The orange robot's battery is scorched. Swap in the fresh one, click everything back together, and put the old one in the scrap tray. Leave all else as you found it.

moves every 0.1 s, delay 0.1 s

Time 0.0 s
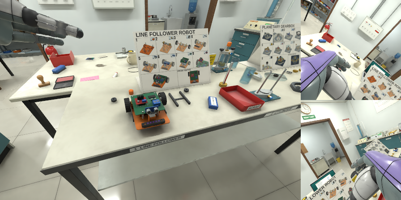C538 R558490330455545577579481558096t515488623i521606624m504606625r487607622e618494235 L460508312569536563569495428096t515512623i521394624m504394625r487393622e389538250

hold
R500498500 L500498500
R500494499e500495500 L500493499e504500504
R500488499e501489500 L500488499e507498506
R500482499e500483499 L500483500e508492505
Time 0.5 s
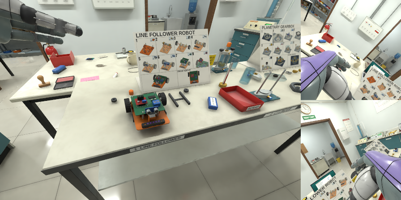C538 R558490330454545577579481558096t515488623i521606624m504606625r487607622e618494236 L460507312569536563569495428096t515512623i521394624m504394625r487393622e390540252

R500478499e499480498 L500479500e508488506
R500473499501500500500e498477497 L500473499501500500500e509484508
R500476500e498478497 L501476500e507484505
R500479500e499479498 L500478500e505484503
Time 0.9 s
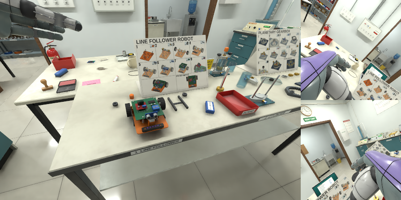C538 R558487331454545577579480558096t515488623i521606624m504606625r487607622e617493236 L460505314569535563569495427096t515512623i521394624m504394625r487393622e393542257

R500482500e500480498 L500482500e504485501
R500480500e499479498 L500481500e504484501
R500481500e499480498 L500481500e504484501
R500481499e500480498 L500480500e504484501
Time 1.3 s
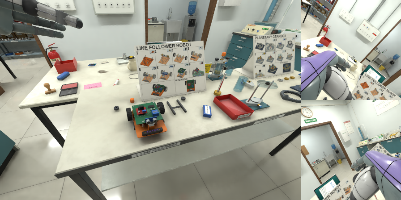C538 R557487333454545577579480558096t515488623i521606624m504606625r487607622e616493237 L459504315569535563569495427096t515512623i521394624m504394625r487393622e394544258

R501480499e500479498 L500480500e504484500
R501478500e499477498 L500478499e504482500
R500478500e499476497 L500479499e504482500
R500480500e499477498 L500481500e504484499
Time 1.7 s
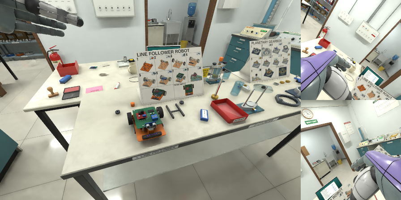C538 R557487335454545577579480558096t515488623i521606624m504606625r487607622e616491238 L459504317569535563569495427096t515512623i521394624m504394625r487393622e396544261

R500479499e499476497 L500479500e504482499
R500480500e499476497 L500479500e504482498
R500480500e499476497 L500480500e505483497
R500480500e499476497 L500480500e505484497
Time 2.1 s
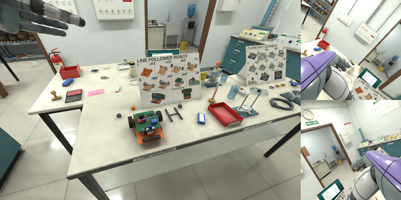C538 R557487338454545577579480558096t515488623i521606624m504606625r487607622e615492240 L459505320569535563569495427096t515512623i521394624m504394625r487393622e397547263

R500481500e499476497 L500481500e506485497
R500483501e499476497 L500483501e506487495
R500488502e500476498 L500488501e506490492
R500494502499500500500e500483500 L500494502e507497494
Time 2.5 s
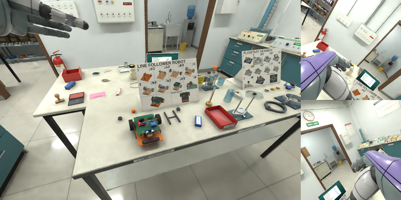C538 R556489342454545577579480558096t515488623i521606624m504606625r487607622e614492243 L458507324569535563569495427096t515512623i521394624m504394625r487393622e399551266

R499500502 L500501502499500500500e506503499
R500503502
L500499500
R500497499
